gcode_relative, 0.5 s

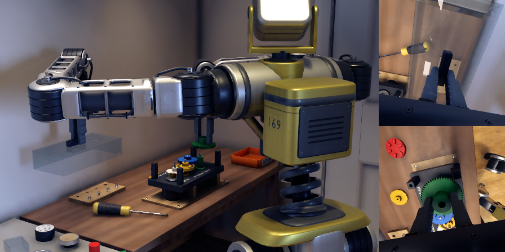R 455 -26 150, 0 0 -100, -86 -50 0, 29. L 425 368 203, 0 0 -100, 87 50 0, 13. Base. Camera -1038 776 600, 87 -44 -24, -45 -89 0

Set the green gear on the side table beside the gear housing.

T1 G91 G1 X47.2 Y-81.7 Z-36.3 A0.0 B0.0 C0.0 S0.1
T2 G91 G1 X0.0 Y0.0 Z0.0 A0.0 B0.0 C0.0 S0.0
